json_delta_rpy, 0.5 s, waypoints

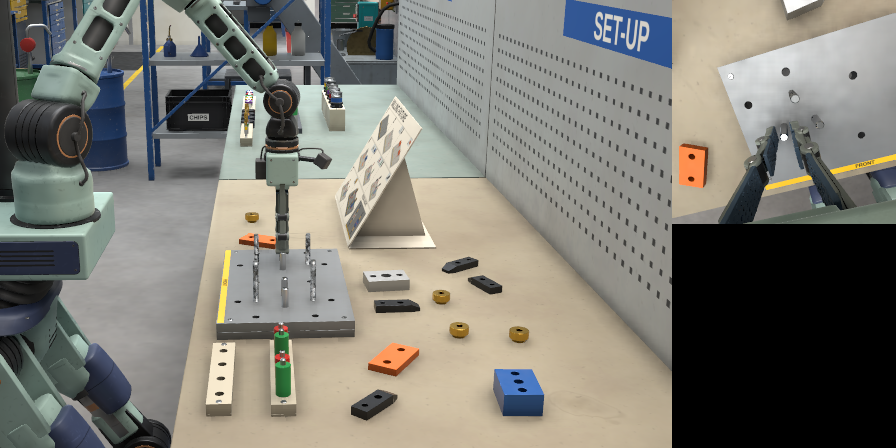R 419 179 70, 0 0 -100, 1 -100 0, 21. Base. Camera 417 -1542 630, 6 95 -29, 100 -6 1

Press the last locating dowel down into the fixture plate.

{"arm": {"position": {"x": -0.5, "y": -0.8, "z": 15.0}, "grip": 0.16}}
